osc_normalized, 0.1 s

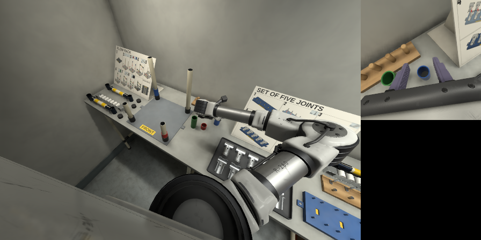R 774 -60 100, 60 -47 -65, -61 -79 0, 54. Base. Camera 243 23 622, 61 19 -77, 29 -96 0

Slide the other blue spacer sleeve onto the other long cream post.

[0.000, -0.001, -0.038, 0.000, 0.000, 0.000, 0.03, 0.000, 0.000, 0.000]
